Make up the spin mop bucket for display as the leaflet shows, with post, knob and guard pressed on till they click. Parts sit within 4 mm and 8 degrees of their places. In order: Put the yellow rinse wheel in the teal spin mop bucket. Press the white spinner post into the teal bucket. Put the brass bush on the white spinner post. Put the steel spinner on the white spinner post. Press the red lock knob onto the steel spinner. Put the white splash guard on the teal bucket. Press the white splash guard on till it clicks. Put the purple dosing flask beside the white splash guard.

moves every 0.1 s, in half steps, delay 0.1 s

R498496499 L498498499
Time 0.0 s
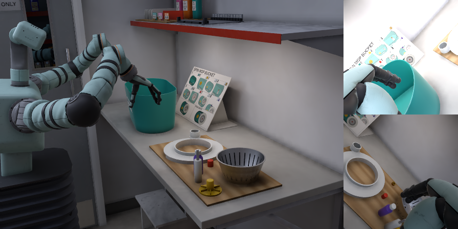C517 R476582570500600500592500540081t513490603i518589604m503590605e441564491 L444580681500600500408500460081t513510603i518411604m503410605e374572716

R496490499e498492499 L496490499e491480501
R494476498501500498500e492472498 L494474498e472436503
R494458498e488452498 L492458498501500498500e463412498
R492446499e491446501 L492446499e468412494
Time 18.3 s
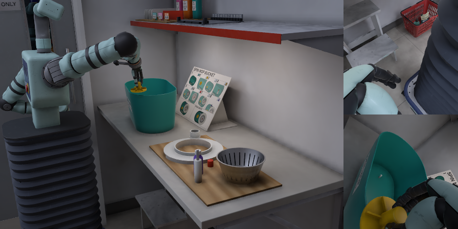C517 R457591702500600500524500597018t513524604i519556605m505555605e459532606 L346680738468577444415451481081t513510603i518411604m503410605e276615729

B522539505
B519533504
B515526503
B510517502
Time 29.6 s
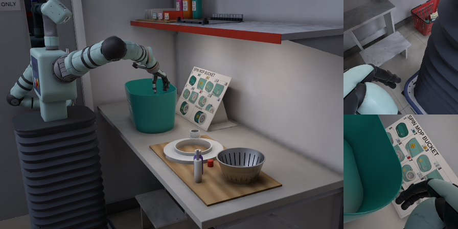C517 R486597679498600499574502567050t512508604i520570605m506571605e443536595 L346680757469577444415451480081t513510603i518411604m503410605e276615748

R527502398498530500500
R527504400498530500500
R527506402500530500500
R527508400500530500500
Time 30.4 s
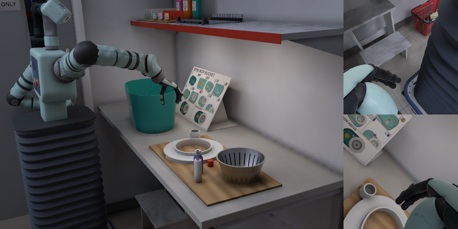C517 R499601635498600500596502527050t512508604i520570605m506571605e423537581 L346680757469577444415451480081t513510603i518411604m503410605e276615748

R527508402498530498500
R527508402500530498500
R527508400500532500500
R527508402498532500500
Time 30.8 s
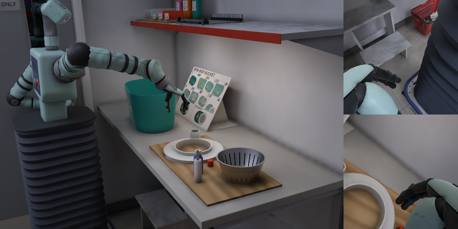C517 R505604615498600501600502507050t512508604i520570605m506571605e420538580 L346680757469577444415451480081t513510603i518411604m503410605e276615748

R529508405498530498500
R529508403498530498500
R527508402498530498500
R527508402498530500500
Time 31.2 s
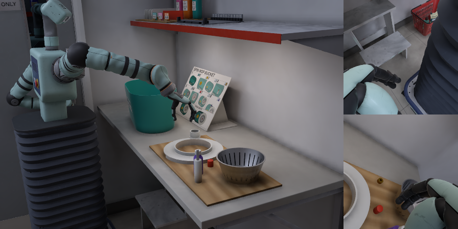C517 R511606593499600501599501484050t512508604i520570605m506571605e421538580 L346680757469577444415451480081t513510603i518411604m503410605e276615748

R529508405498530500500
R529508405496530498500
R529514405496530498500
R526522410498530498500
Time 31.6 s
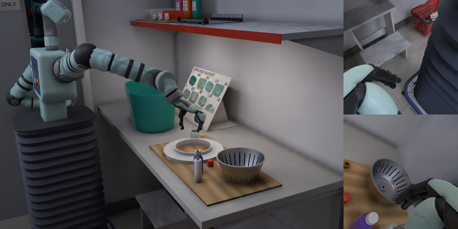C517 R518609570499600501592501462050t512508604i520570605m506571605e427539582 L346680757469577444415451480081t513510603i518411604m503410605e276615748

R519534440498522498500
R511542469496514500500e540520523
R505528489498508500500
hold
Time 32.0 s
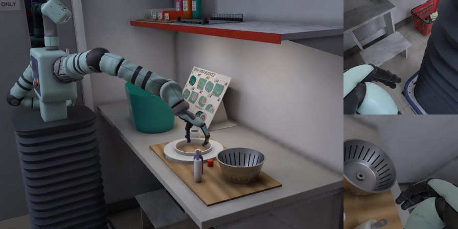C517 R522617556500600501584501446050t512508604i520570605m506571605e437544587 L346680757469577444415451480081t513510603i518411604m503410605e276615748

hold
hold
hold
R500498502
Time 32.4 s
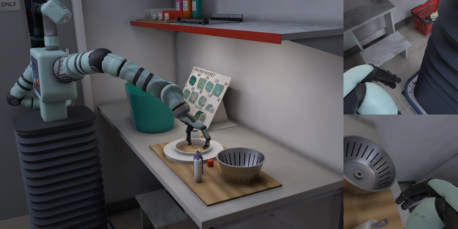C517 R522618555500600500584500445050t512508604i520570605m506571605e438544588 L346680757469577444415451480081t513510603i518411604m503410605e276615748

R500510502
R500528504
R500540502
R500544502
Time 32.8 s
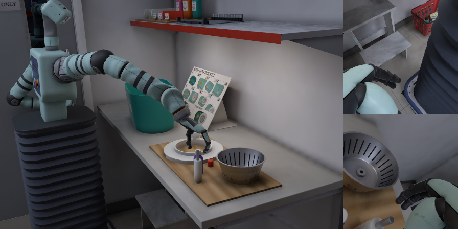C517 R522622556500600500584500445050t512508604i520570605m506571605e439546588 L346680757469577444415451480081t513510603i518411604m503410605e276615748

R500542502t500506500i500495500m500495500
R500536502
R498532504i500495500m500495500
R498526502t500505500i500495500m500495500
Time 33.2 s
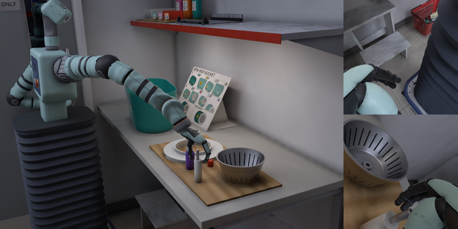C517 R522632556500600501584500445042t512512604i520566605m506567605e443551590 L346680757469577444415451480081t513510603i518411604m503410605e276615748

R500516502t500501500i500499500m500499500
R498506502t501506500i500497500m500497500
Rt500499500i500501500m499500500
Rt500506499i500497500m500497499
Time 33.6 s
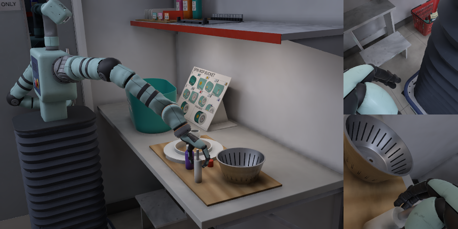C517 R522636556500600500584500445034t513517604i520563605m506563605e444554591 L346680757469577444415451480081t513510603i518411604m503410605e276615748

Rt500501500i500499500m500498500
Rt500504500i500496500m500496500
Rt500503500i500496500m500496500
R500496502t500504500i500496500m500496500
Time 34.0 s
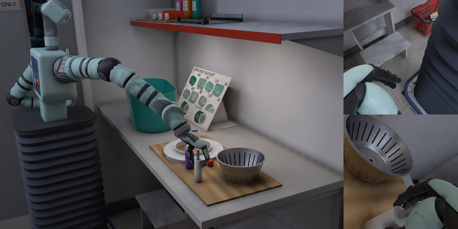C517 R522636556500600500584500445029t513519604i520560605m505561605e444554591 L346680757469577444415451480081t513510603i518411604m503410605e276615748

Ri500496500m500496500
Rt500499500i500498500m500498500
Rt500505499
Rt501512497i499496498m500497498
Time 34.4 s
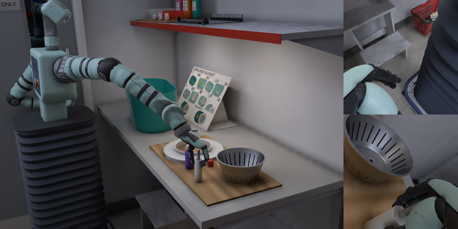C517 R522636556500600500584500445025t513520604i520557605m505557605e444554591 L346680757469577444415451480081t513510603i518411604m503410605e276615748

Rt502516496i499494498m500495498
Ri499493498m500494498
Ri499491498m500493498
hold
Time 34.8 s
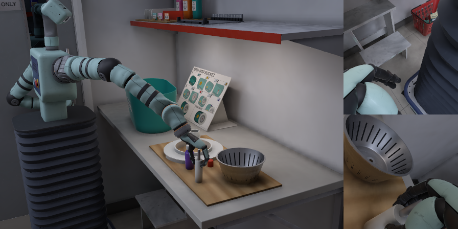C517 R522636556500600500584500445022t513523604i520558605m505557604e444554591 L346680757469577444415451480081t513510603i518411604m503410605e276615748

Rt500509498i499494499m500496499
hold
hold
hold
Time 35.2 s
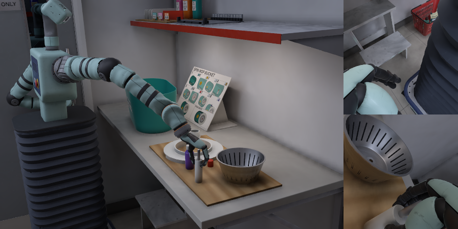C517 R522636556500600500584500445022t513522604i520557605m506556605e444554591 L346680757469577444415451480081t513510603i518411604m503410605e276615748

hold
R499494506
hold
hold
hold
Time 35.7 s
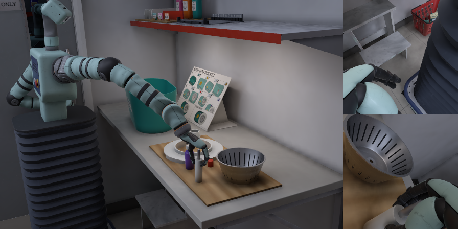C517 R522636556500600500584500445022t513522604i520557605m506556605e444553591 L346680757469577444415451480081t513510603i518411604m503410605e276615748

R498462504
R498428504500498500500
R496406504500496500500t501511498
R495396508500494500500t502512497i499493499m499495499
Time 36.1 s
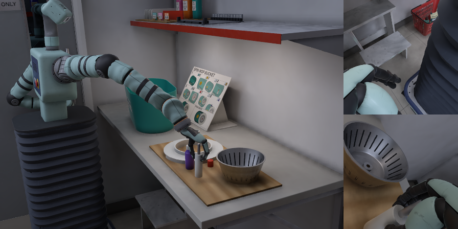C517 R522628556500600500584500446022t513522604i520557605m506556605e441549590 L346680757469577444415451480081t513510603i518411604m503410605e276615748

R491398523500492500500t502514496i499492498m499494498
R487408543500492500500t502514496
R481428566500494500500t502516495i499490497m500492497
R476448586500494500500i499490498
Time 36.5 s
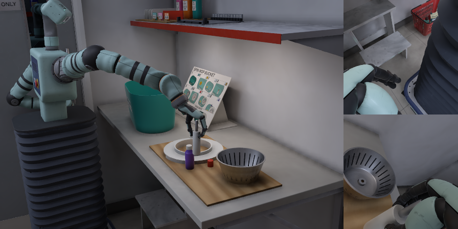C517 R521607561500600500587500450021t513523604i520557605m505556605e431540584 L346680757469577444415451480081t513510603i518411604m503410605e276615748

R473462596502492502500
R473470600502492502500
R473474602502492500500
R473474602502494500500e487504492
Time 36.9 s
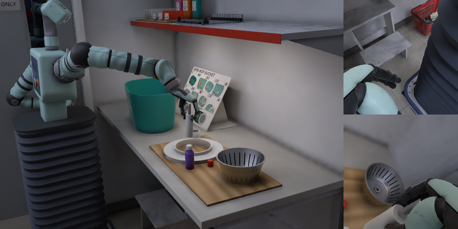C517 R514598583501600500589499455021t513523604i520557606m505556605e421537580 L346680757469577444415451480081t513510603i518411604m503410605e276615748

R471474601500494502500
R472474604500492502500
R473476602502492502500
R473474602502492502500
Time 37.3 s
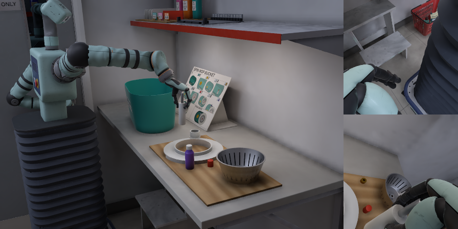C517 R509593602501600499591499459021t513523604i520557606m505556605e421537580 L346680757469577444415451480081t513510603i518411604m503410605e276615748

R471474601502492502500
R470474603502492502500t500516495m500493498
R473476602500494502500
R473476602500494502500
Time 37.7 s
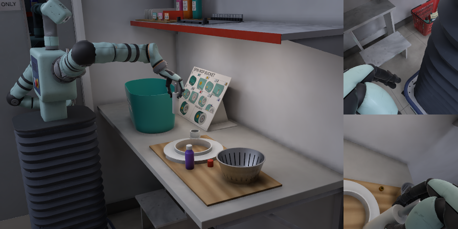C517 R503588624501600500593499465021t513523604i520557606m505556605e425536582 L346680757469577444415451480081t513510603i518411604m503410605e276615748

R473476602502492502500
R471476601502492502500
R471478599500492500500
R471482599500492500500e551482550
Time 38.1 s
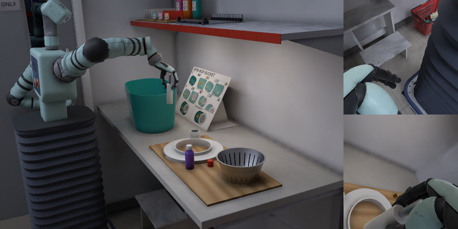C517 R496583646500600500595500469021t512523604i520557606m505556605e435534589 L346680757469577444415451480081t513510603i518411604m503410605e276615748

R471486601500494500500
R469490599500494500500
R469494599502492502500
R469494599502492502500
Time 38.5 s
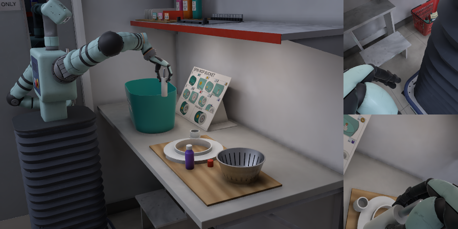C517 R490581667501600499597499474021t512523604i520557606m505556605e446530602 L346680757469577444415451480081t513510603i518411604m503410605e276615748

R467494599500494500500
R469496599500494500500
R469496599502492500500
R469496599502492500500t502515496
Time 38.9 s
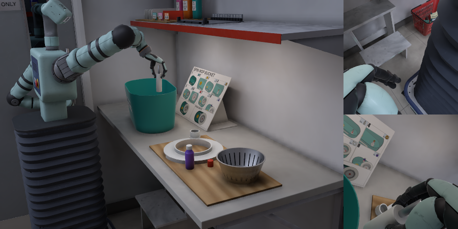C517 R483580689500600499598500479021t512523604i520557606m505556605e456526621 L346680757469577444415451480081t513510603i518411604m503410605e276615748

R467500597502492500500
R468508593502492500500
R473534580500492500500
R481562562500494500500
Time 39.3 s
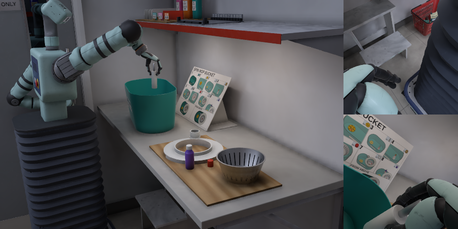C517 R476581711500600500599500485021t513523604i520557606m505556605e460523642 L346680757469577444415451480081t513510603i518411604m503410605e276615748

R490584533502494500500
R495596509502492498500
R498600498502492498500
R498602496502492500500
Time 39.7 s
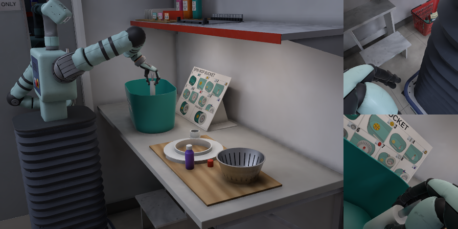C517 R473599721500600499599500490021t513523604i520557606m505556605e463532654 L346680757469577444415451480081t513510603i518411604m503410605e276615748

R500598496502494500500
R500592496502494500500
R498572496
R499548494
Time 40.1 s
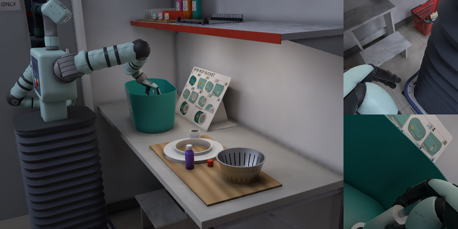C517 R473621721500600500600500495021t513522604i520557606m505556605e467546657 L346680757469577444415451480081t513510603i518411604m503410605e276615748

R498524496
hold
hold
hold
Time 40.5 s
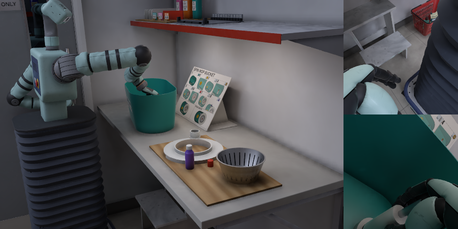C517 R473628721500600500600500495021t513522604i520557606m505556605e467551657 L346680757469577444415451480081t513510603i518411604m503410605e276615748

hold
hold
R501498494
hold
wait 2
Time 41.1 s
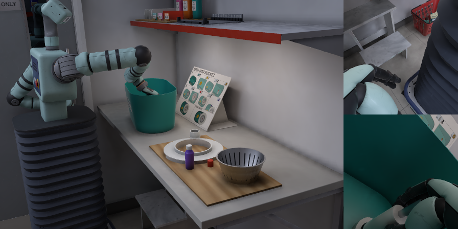C517 R473628720500600500600500495021t513522604i520557606m505556605e467551657 L346680757469577444415451480081t513510603i518411604m503410605e276615748

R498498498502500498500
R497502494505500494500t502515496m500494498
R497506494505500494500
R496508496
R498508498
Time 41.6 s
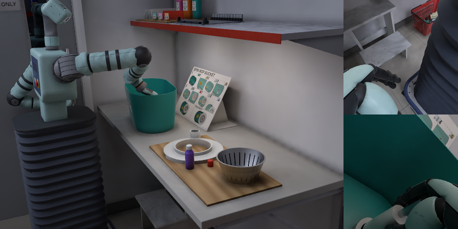C517 R473629719503600502600497495021t513522604i520557606m505556605e467552656 L346680757469577444415451480081t513510603i518411604m503410605e276615748

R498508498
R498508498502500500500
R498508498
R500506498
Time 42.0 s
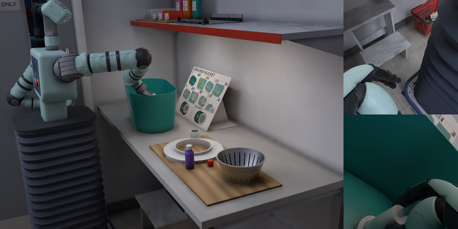C517 R473632719503600503600497495021t513522604i520557606m505556605e468554656 L346680757469577444415451480081t513510603i518411604m503410605e276615748

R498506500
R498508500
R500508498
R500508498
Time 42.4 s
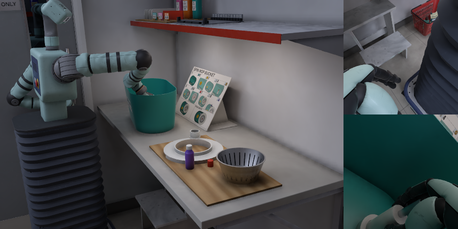C517 R473634719503600503600498495021t513522604i520557606m505556605e468556656 L346680757469577444415451480081t513510603i518411604m503410605e276615748

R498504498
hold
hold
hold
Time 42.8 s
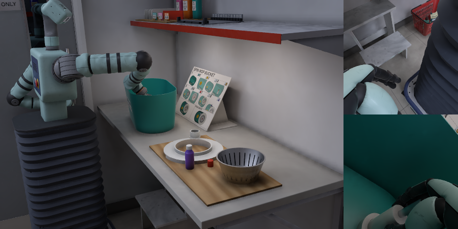C517 R473636719503600503600497495021t513522604i520557606m505556605e468557656 L346680757469577444415451480081t513510603i518411604m503410605e276615748

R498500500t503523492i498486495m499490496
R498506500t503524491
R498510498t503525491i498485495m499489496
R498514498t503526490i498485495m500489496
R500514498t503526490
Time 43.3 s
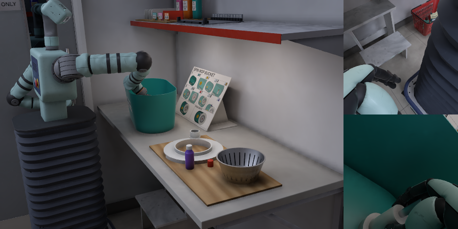C517 R473637719503600504600497495020t513523604i520556605m504555605e468558657 L345680757469577444415451480081t513510603i518411604m503410605e276615748

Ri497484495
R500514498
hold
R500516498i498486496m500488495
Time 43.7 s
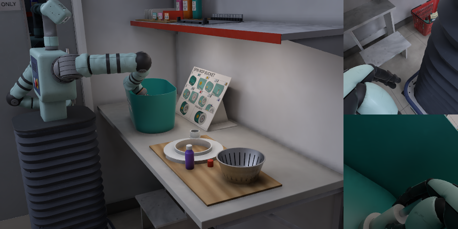C517 R473637719504600504600497495020t513523604i520557605m505555605e468558657 L345680757469577444415451480081t513510603i518411604m503410605e276615748

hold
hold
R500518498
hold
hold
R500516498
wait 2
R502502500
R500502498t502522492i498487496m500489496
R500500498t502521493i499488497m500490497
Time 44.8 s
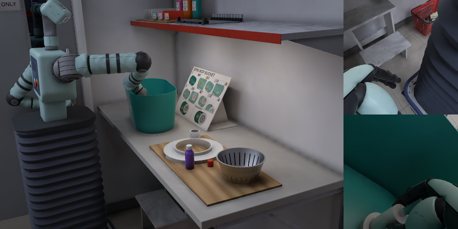C517 R473637719503600504600497495020t513523604i520557605m505555605e468558657 L345680757469577444415451480081t513510603i518411604m503410605e276615748

R500494498t502520494m500491497
Rt501519494i499489497
Rt501519494m500492497
Rt501518494i498491497
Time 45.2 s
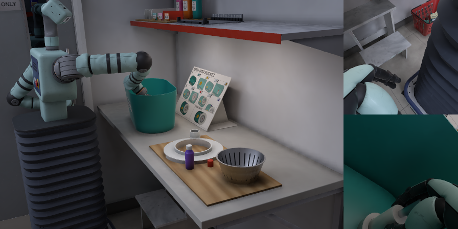C517 R473636719503600503600497495021t513523604i521557605m506555605e468558656 L346680757469577444415451480081t513510603i518411604m503410605e276615748

R498496500
hold
Rt501518495
Rt501509498i499495499m500496499
Rt500501500i501500500m500499500
Rt500499500i500501500m500501500
Rt500499500i500502500m500502500
Rt500498500i500502500m500502500
Rt500498500i500503500m500503500
Rt500495500i500505500m500506500
Ri499504500
hold
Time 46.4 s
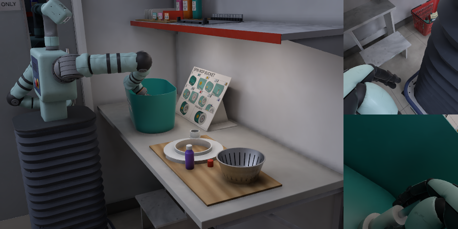C517 R473636719503600504600497495029t513518605i521561606m506560605e468557656 L346680757469577444415451480081t513510603i518411604m503410605e276615748

hold
hold
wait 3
R498466498t500496500i500504500m500504500
R498432498t500495500i500505500m500505500
